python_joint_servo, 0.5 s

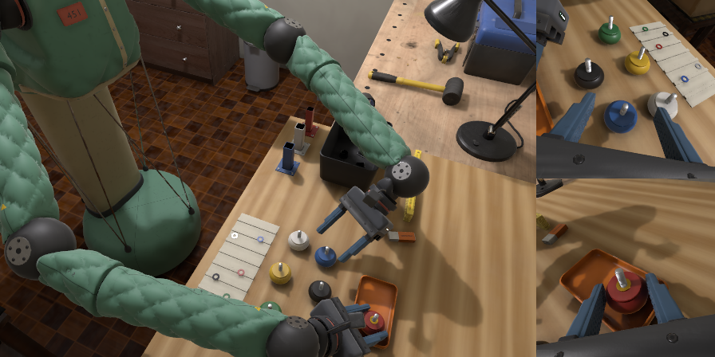R joints 56 30 -48 56 -78 49 -60, 1091 -247 29, 49 72 -50, 83 -56 1, 48. L joints 74 5 -76 40 122 -83 -92, 954 -142 64, -39 -68 -62, -87 50 0, 72. Torso joints 692. Camera 1058 -591 779, -34 56 -75, 86 52 0
right.servo_j([0.984, 0.526, -0.836, 0.977, -1.366, 0.863, -1.051])
right.gripper.move(0.048)
left.servo_j([1.286, 0.086, -1.327, 0.704, 2.128, -1.457, -1.598])
left.gripper.move(0.072)
torso.move(0.692)

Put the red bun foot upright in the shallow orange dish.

right.servo_j([0.977, 0.524, -0.836, 0.977, -1.370, 0.848, -1.056])
right.gripper.move(0.040)
left.servo_j([1.286, 0.083, -1.327, 0.698, 2.128, -1.458, -1.601])
left.gripper.move(0.071)
